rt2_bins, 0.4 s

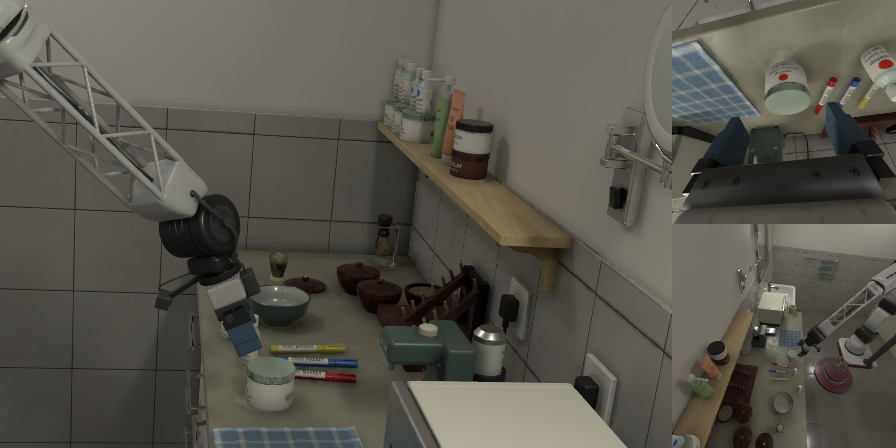R 684 316 122, 43 0 -91, 0 100 0, 94. Camera 546 -1101 713, 18 95 -27, 98 -16 9

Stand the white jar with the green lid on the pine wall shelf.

0 132 129 119 128 128 128 0
